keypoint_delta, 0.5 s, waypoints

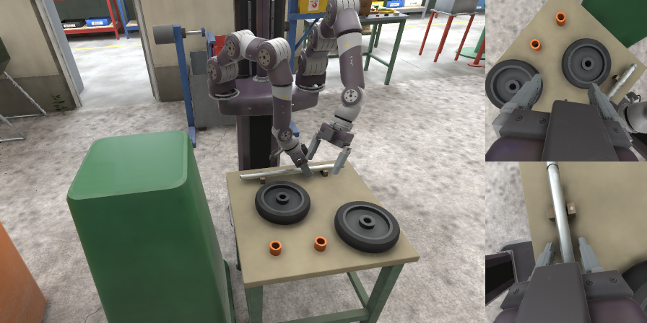R 239 743 958, 50 87 7, 14 0 -99, 49. L 240 571 768, -37 88 -29, -62 0 78, 94. Base. Camera 769, -2 59 81, 100 3 0

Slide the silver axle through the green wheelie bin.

R500501500506499465496499532 L500500500 B500500500
